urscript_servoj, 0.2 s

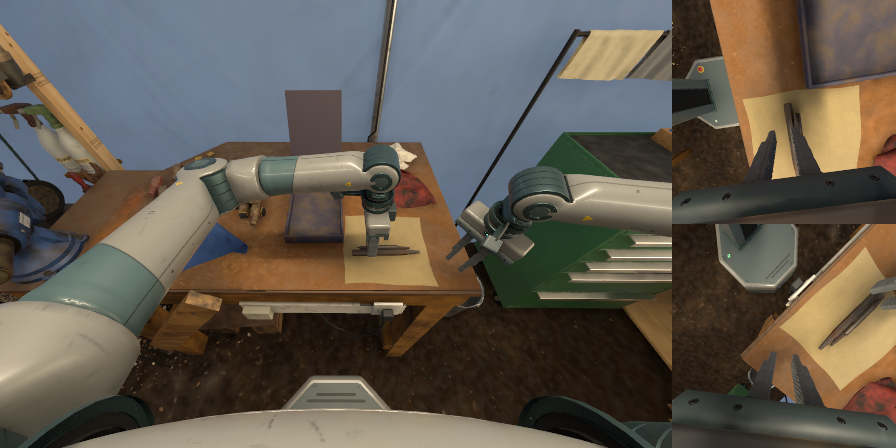R joints 91 68 -102 137 -103 77 -56, 440 -312 124, 12 6 -99, 79 60 13, 28. L joints 75 6 -83 103 -104 96 5, 491 -97 111, 0 -5 -100, 100 0 0, 28. Torso joints 771. Base. Head 0 50. Camera 133 -2 639, 64 0 -77, 0 -100 0
servoj([1.5907, 1.1902, -1.7755, 2.3976, -1.7983, 1.3471, -0.9850]) # right
rq_move(200) # right
servoj([1.3102, 0.1057, -1.4437, 1.8031, -1.8084, 1.6747, 0.0928]) # left
rq_move(199) # left
set_torso([0.771])
set_base([0.000, 0.000, 0.0000])
set_head([0.0013, 0.8734])

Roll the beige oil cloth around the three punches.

servoj([1.5596, 1.1504, -1.7628, 2.3879, -1.7761, 1.3437, -0.7555]) # right
servoj([1.2922, 0.1580, -1.4393, 1.8969, -1.8168, 1.6636, 0.1300]) # left
set_base([0.000, 0.000, 0.0004])
set_head([0.0040, 0.8728])
